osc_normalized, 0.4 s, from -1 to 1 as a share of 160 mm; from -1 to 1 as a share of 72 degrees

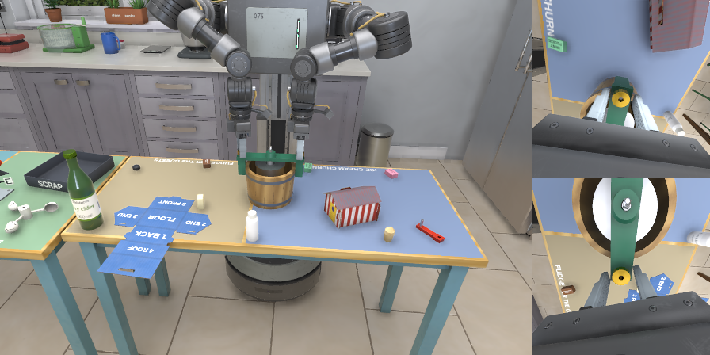R 448 -78 178, 0 0 -100, 94 34 0, 42. L 436 114 179, 0 0 -100, 100 3 0, 41. Base. Camera 1457 124 702, -85 -10 -52, -12 99 1

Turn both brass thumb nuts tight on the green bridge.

[-0.001, 0.003, 0.001, 0.001, 0.000, 0.559, 0.51, 0.004, 0.000, 0.004, 0.000, 0.001, 0.559, 0.53, 0.000, 0.000, 0.000]
